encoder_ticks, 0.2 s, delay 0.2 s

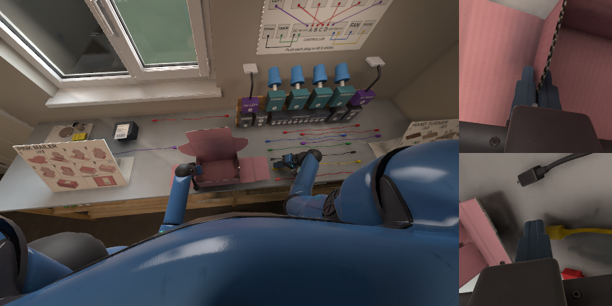R joints 42 8 73 37 -97 -22, 426 -350 35, 23 60 -77, -28 -71 -64, 0. L joints -13 -8 98 4 -67 12, 462 116 40, 37 -15 -92, -2 -99 15, 6. Torso joints 759. Base. Camera 94 -10 886, 47 -8 -88, -16 -99 0
2529,2144,2881,2470,946,1801,0,1905,1962,3165,2092,1281,2187,6,759,0,0,2048

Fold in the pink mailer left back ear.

2469,2041,2980,2491,1013,1882,0,1905,1964,3161,2095,1284,2187,0,759,0,0,2048
